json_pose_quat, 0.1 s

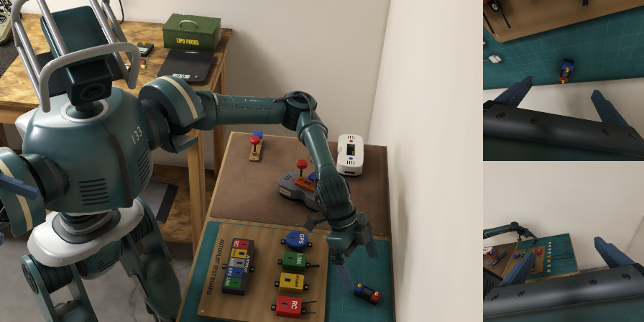R 261 -279 461, 79 54 -29, 58 -81 8, 110. L 545 351 87, 44 8 -90, -19 98 0, 110. Base. Camera 1065 -543 1162, -57 55 -61, 69 72 1
{"right": {"position": [0.261, -0.279, 0.461], "rotation": [0.151, -0.757, -0.268, -0.576], "gripper": 0.110}, "left": {"position": [0.545, 0.351, 0.087], "rotation": [0.228, -0.094, 0.969, 0.021], "gripper": 0.110}, "base": [0.000, 0.000, 0.000]}

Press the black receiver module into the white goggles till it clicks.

{"left": {"position": [0.546, 0.354, 0.085], "rotation": [0.226, -0.079, 0.970, 0.032]}}
